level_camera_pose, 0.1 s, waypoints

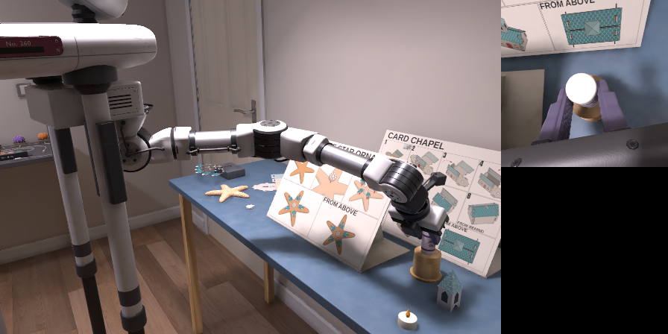R 399 448 834, 49 77 41, 65 0 -76, 28. Base. Camera 555, -1 30 95, 100 4 0
R600612459549577541565500424028 B500500500

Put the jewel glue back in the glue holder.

R600612458549577540565499424044
